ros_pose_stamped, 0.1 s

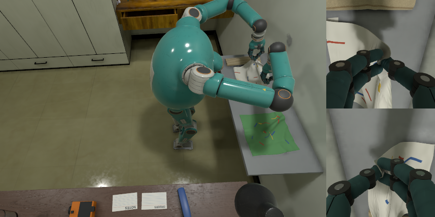R 462 -86 989, 24 -1 -97, -97 0 -24, 0, tips 0 -4 145, 12 4 147, -12 2 146. L 456 131 969, 25 -1 -97, 97 1 25, 0, tips 0 9 146, 12 -5 147, -12 -4 147. Base. Camera -124 -782 1840, -3 53 -85, 100 -2 -5
right_pose: {position: {x: 0.4624, y: -0.0857, z: 0.9893}, orientation: {x: -0.702, y: 0.701, z: -0.087, w: 0.083}}
right_gripper: {position: 0.0000}
right_thumb: {thumb_x: 0.0000, thumb_y: -0.0042, thumb_z: 0.1453}
right_index: {index_x: 0.0115, index_y: 0.0036, index_z: 0.1468}
right_middle: {middle_x: -0.0115, middle_y: 0.0023, middle_z: 0.1465}
left_pose: {position: {x: 0.4557, y: 0.1307, z: 0.9688}, orientation: {x: 0.699, y: 0.705, z: 0.085, w: 0.091}}
left_gripper: {position: 0.0000}
left_thumb: {thumb_x: 0.0000, thumb_y: 0.0085, thumb_z: 0.1461}
left_index: {index_x: 0.0115, index_y: -0.0046, index_z: 0.1472}
left_middle: {middle_x: -0.0115, middle_y: -0.0036, middle_z: 0.1472}
base: {forward: 0.0000, left: 0.0000, turn_left: 0.000}

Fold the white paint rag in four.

right_pose: {position: {x: 0.4733, y: -0.0852, z: 0.9796}, orientation: {x: -0.703, y: 0.702, z: -0.084, w: 0.081}}
right_thumb: {thumb_x: 0.0000, thumb_y: 0.0172, thumb_z: 0.1325}
right_index: {index_x: 0.0115, index_y: -0.0145, index_z: 0.1374}
right_middle: {middle_x: -0.0115, middle_y: -0.0142, middle_z: 0.1375}
left_pose: {position: {x: 0.4672, y: 0.1312, z: 0.9601}, orientation: {x: 0.698, y: 0.705, z: 0.084, w: 0.089}}
left_thumb: {thumb_x: 0.0000, thumb_y: -0.0149, thumb_z: 0.1328}
left_index: {index_x: 0.0115, index_y: 0.0136, index_z: 0.1378}
left_middle: {middle_x: -0.0115, middle_y: 0.0150, middle_z: 0.1371}
